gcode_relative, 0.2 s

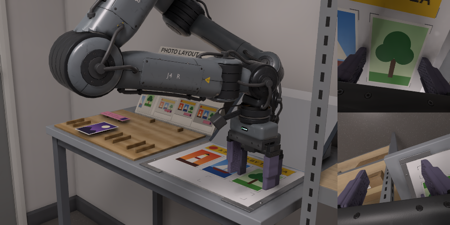R 175 -260 103, 0 0 -100, 0 100 0, 94. L 332 -137 17, 0 0 -100, 15 -99 0, 94. Base. Camera -454 -856 478, 55 79 -27, 82 -57 0

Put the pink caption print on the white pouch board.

T2 G91 G1 X0.5 Y0.7 Z9.1
